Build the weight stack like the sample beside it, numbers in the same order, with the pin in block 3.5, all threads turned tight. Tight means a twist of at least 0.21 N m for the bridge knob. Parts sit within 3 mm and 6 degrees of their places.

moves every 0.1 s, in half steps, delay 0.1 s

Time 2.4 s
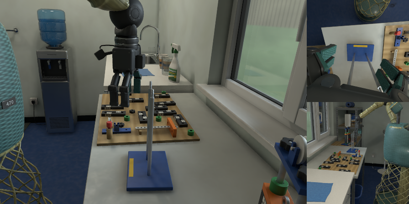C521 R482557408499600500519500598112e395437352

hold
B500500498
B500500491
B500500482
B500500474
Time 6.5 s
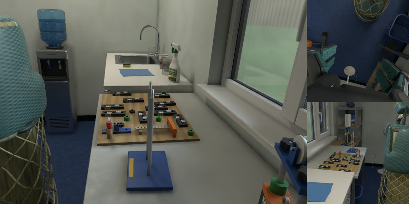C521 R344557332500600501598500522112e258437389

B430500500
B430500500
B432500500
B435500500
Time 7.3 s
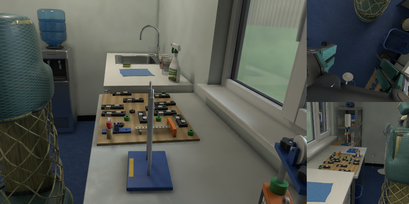C521 R332556386500600500598500522112e246437443

B464500500
B473500500
B483500500
B492500500
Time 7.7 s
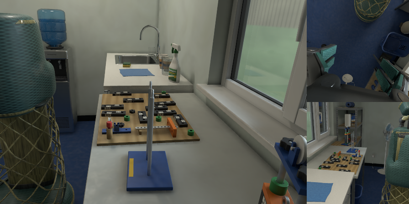C521 R329556398500600500598500522112e243437455

B498500504
B501500511
B501500520
R504498501 B500500529
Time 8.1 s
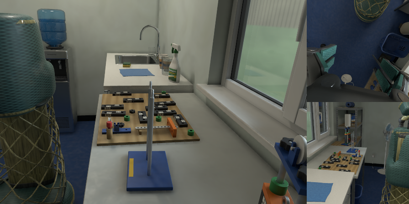C521 R334557398500600501597500525112e246437453

B500500538
B500500546
R502500500 B500500553
B500500560
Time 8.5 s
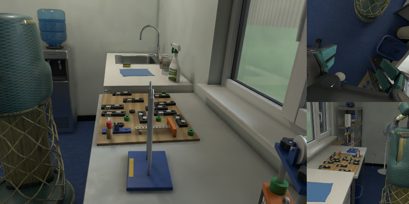C521 R355557404500600501593500537112e261437447

R503500503 B501500566
B500500571
B500500576
B500500579
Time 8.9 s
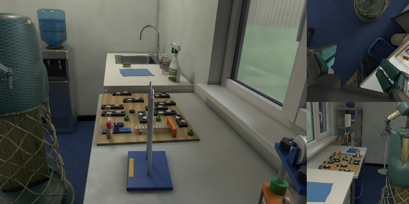C521 R385557418499600501583500556112e285437440

B500500581
R502500500 B500500582
B500500582
B500500581
